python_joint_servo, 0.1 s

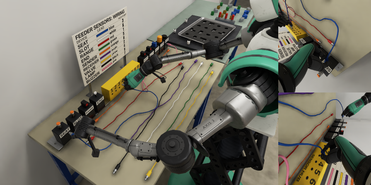R joints 49 9 -64 75 32 -45 -48, 575 94 94, 70 -11 -70, 1 99 -15, 3, tips 14 35 124, 16 60 126, 7 45 63, -10 43 56, -22 42 51. L joints 43 64 -51 67 99 -46 -129, 574 486 94, 70 32 -64, 0 89 45, 3, tips 16 -34 124, 16 -60 125, 7 -45 62, -10 -43 56, -22 -42 51. Torso joints 385. Base. Camera 55 764 840, 40 -61 -69, -84 -55 -1
right.servo_j([0.853, 0.162, -1.120, 1.303, 0.556, -0.779, -0.837])
right.gripper.move(0.003)
right.move_thumb(0.014, 0.035, 0.124)
right.move_index(0.016, 0.060, 0.126)
right.move_middle(0.007, 0.045, 0.063)
right.move_ring(-0.010, 0.043, 0.056)
right.move_little(-0.022, 0.042, 0.051)
left.servo_j([0.755, 1.109, -0.884, 1.166, 1.731, -0.795, -2.256])
left.gripper.move(0.003)
left.move_thumb(0.016, -0.034, 0.124)
left.move_index(0.016, -0.060, 0.125)
left.move_middle(0.007, -0.045, 0.062)
left.move_ring(-0.010, -0.043, 0.056)
left.move_little(-0.022, -0.042, 0.051)
torso.move(0.385)
base.move(0.000, 0.000, 0.000)

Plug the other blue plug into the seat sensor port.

right.servo_j([0.853, 0.165, -1.121, 1.304, 0.562, -0.776, -0.843])
right.gripper.move(0.000)
right.move_thumb(0.016, 0.043, 0.122)
right.move_index(0.017, 0.051, 0.123)
right.move_little(-0.021, 0.042, 0.051)
left.servo_j([0.755, 1.110, -0.884, 1.169, 1.731, -0.794, -2.255])
left.gripper.move(0.000)
left.move_thumb(0.017, -0.042, 0.122)
left.move_index(0.017, -0.052, 0.123)
left.move_ring(-0.010, -0.044, 0.056)
left.move_little(-0.021, -0.042, 0.051)
